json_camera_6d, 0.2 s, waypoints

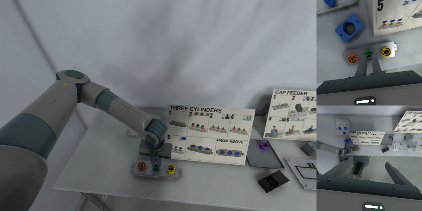R 278 -200 219, 0 75 66, 98 14 -16, 128. L -10 284 634, 0 75 66, 99 11 -13, 17. Base. Camera 699, 0 -75 -66
{"right": {"position": [0.278, -0.200, 0.219], "rotation": [0.216, -0.645, 0.733, 0.976, 0.142, -0.162], "gripper": 0.128}, "left": {"position": [-0.010, 0.284, 0.634], "rotation": [0.168, -0.653, 0.738, 0.986, 0.108, -0.128], "gripper": 0.017}, "base": [0.000, 0.000, 0.000]}

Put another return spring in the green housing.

{"right": {"position": [0.278, -0.200, 0.219], "rotation": [0.216, -0.646, 0.733, 0.976, 0.142, -0.162], "gripper": 0.128}, "left": {"position": [-0.009, 0.290, 0.639], "rotation": [0.167, -0.653, 0.739, 0.986, 0.108, -0.128], "gripper": 0.011}, "base": [0.000, 0.000, 0.000]}
